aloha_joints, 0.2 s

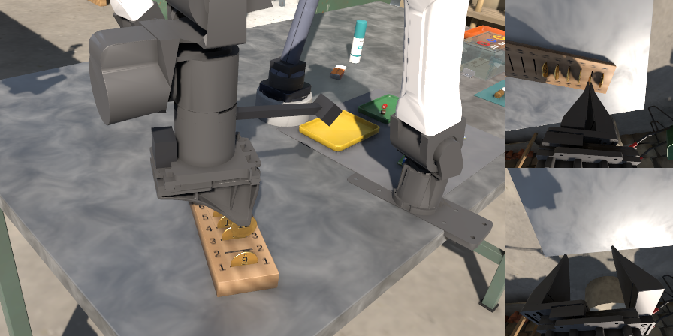R joints 1 29 69 86 89 -1, 399 -295 979, -7 1 -100, -3 100 1, 75. L joints 18 16 99 67 89 -13, 336 216 927, -4 -1 -100, 52 85 -3, 0. Camera 666 494 1264, -65 -54 -53, -67 73 8
[0.319, 0.275, 1.730, 1.168, 1.552, -0.233, 0.01, 0.012, 0.511, 1.206, 1.497, 1.560, -0.020, 1.00]

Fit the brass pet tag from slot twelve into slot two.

[0.319, 0.275, 1.749, 1.143, 1.554, -0.234, 0.00, 0.012, 0.511, 1.206, 1.497, 1.560, -0.020, 1.00]
